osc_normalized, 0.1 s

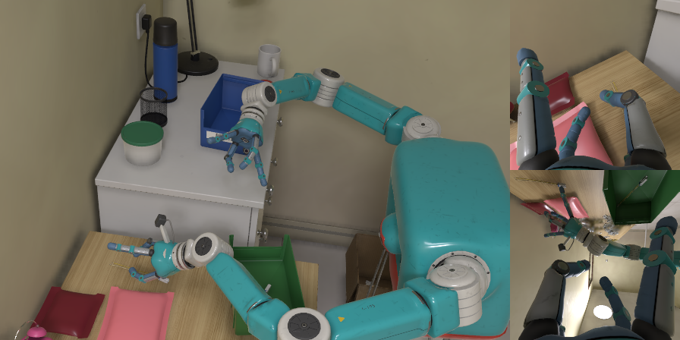R 533 -27 252, 12 92 -38, -70 35 62, 24, tips 0 -19 123, 95 0 110, 0 19 123, -95 0 110. L 729 163 84, 84 -19 -50, 3 -91 41, 24, tips 0 19 123, 92 0 112, 0 -19 123, -93 0 111. Camera 439 1081 1068, 4 -80 -59, -99 -11 9

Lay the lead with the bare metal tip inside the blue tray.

[0.000, 0.000, 0.000, 0.000, 0.000, 0.000, 0.62, 0.000, 0.000, 0.000, 0.000, 0.000, 0.000, 0.000, 0.000, 0.000, 0.000, 0.000, 0.000, -0.061, -0.007, 0.000, 0.000, 0.000, 0.000, 0.61, 0.000, 0.000, 0.000, 0.000, 0.000, 0.000, 0.000, 0.000, 0.000, 0.000, 0.000, 0.000]
